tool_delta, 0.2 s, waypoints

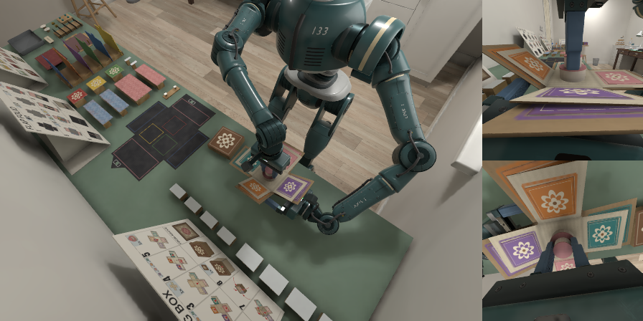R 37 703 356, 1 100 0, -77 1 63, 32. L 47 744 326, -77 -1 64, 62 24 75, 110. Base. Camera 1643, -7 87 49, 100 8 0

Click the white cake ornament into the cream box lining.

R502501502500500501495 L503511500500500501500 B500500500
